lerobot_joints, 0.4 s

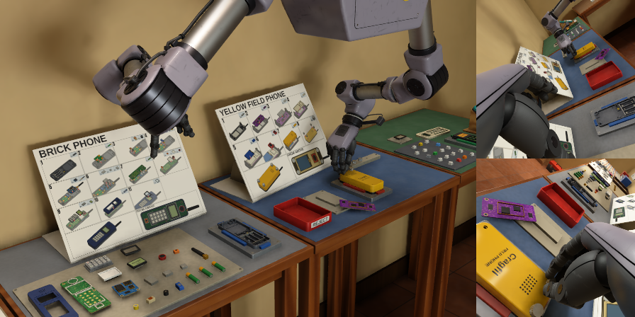R joints -4 22 80 58 -86 -108, 301 -333 57, 1 -1 -100, -14 99 -1, 5, tips 15 37 125, 21 56 125, 5 57 125, -12 43 56, -28 41 51. L joints -18 53 125 89 -68 -58, 319 280 293, 0 -17 -99, -18 97 -17, 96, tips 15 12 123, 26 -105 124, 5 -106 125, -16 -106 122, -40 -102 103. Torso joints 736. Base. Camera -834 987 767, 73 -58 -36, -63 -78 -3
{"right_j1.pos": -3.8, "right_j2.pos": 21.8, "right_j3.pos": 79.6, "right_j4.pos": 58.2, "right_j5.pos": -85.8, "right_j6.pos": -107.9, "right_grip.pos": 5, "right_thumb_x.pos": 15.2, "right_thumb_y.pos": 36.5, "right_thumb_z.pos": 124.7, "right_index_x.pos": 21.2, "right_index_y.pos": 56.1, "right_index_z.pos": 125.0, "right_middle_x.pos": 5.0, "right_middle_y.pos": 57.1, "right_middle_z.pos": 125.3, "right_ring_x.pos": -11.7, "right_ring_y.pos": 42.5, "right_ring_z.pos": 55.7, "right_little_x.pos": -27.8, "right_little_y.pos": 40.6, "right_little_z.pos": 50.5, "left_j1.pos": -17.7, "left_j2.pos": 53.2, "left_j3.pos": 124.9, "left_j4.pos": 89.5, "left_j5.pos": -68.3, "left_j6.pos": -58.2, "left_grip.pos": 100, "left_thumb_x.pos": 15.0, "left_thumb_y.pos": 12.0, "left_thumb_z.pos": 123.1, "left_index_x.pos": 25.9, "left_index_y.pos": -105.5, "left_index_z.pos": 124.4, "left_middle_x.pos": 5.0, "left_middle_y.pos": -106.2, "left_middle_z.pos": 125.3, "left_ring_x.pos": -16.1, "left_ring_y.pos": -106.3, "left_ring_z.pos": 121.7, "left_little_x.pos": -39.7, "left_little_y.pos": -102.1, "left_little_z.pos": 103.2, "t1.pos": 735.9, "forward.pos": 0.0, "left.pos": 0.0, "turn_left.pos": 0.0}

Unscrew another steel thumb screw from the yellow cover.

{"right_j1.pos": 8.5, "right_j2.pos": 10.4, "right_j3.pos": 66.1, "right_j4.pos": 27.0, "right_j5.pos": -108.2, "right_j6.pos": -153.2, "right_grip.pos": 0, "right_thumb_x.pos": 13.2, "right_thumb_y.pos": 49.5, "right_thumb_z.pos": 120.7, "right_index_x.pos": 21.3, "right_index_y.pos": 51.3, "right_index_z.pos": 123.3, "right_middle_x.pos": 5.0, "right_middle_y.pos": 51.6, "right_middle_z.pos": 123.1, "right_ring_x.pos": -11.6, "right_ring_y.pos": 42.6, "right_ring_z.pos": 55.6, "right_little_x.pos": -27.6, "right_little_y.pos": 40.7, "right_little_z.pos": 50.5, "left_j1.pos": -17.8, "left_j2.pos": 53.4, "left_j3.pos": 124.9, "left_j4.pos": 89.7, "left_j5.pos": -68.2, "left_j6.pos": -58.2, "left_grip.pos": 100, "left_thumb_x.pos": 15.0, "left_thumb_y.pos": 12.0, "left_thumb_z.pos": 123.1, "left_index_x.pos": 25.9, "left_index_y.pos": -105.4, "left_index_z.pos": 124.4, "left_middle_x.pos": 5.0, "left_middle_y.pos": -106.2, "left_middle_z.pos": 125.3, "left_ring_x.pos": -16.1, "left_ring_y.pos": -106.3, "left_ring_z.pos": 121.7, "left_little_x.pos": -39.7, "left_little_y.pos": -102.0, "left_little_z.pos": 103.2, "t1.pos": 735.9, "forward.pos": 0.0, "left.pos": 0.1, "turn_left.pos": 0.0}
